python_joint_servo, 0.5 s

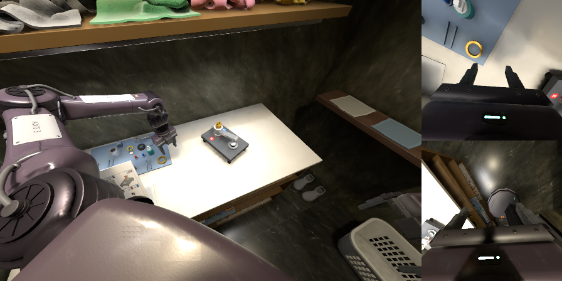R joints 157 67 -144 131 -83 23 -156, 355 -300 294, 0 0 -100, -87 -50 0, 110. L joints 101 77 -124 97 -67 0 5, 409 446 92, 0 0 -100, 97 -25 0, 63. Torso joints 822. Base. Camera 122 38 689, 56 31 -77, 48 -88 0
right.servo_j([2.733, 1.161, -2.511, 2.289, -1.451, 0.398, -2.717])
right.gripper.move(0.110)
left.servo_j([1.765, 1.350, -2.157, 1.699, -1.173, -0.008, 0.079])
left.gripper.move(0.063)
torso.move(0.822)
base.move(0.000, 0.000, 0.000)

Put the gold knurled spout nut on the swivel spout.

right.servo_j([2.729, 1.158, -2.511, 2.285, -1.448, 0.398, -2.718])
left.servo_j([1.704, 1.497, -2.186, 1.715, -1.095, -0.056, -0.042])
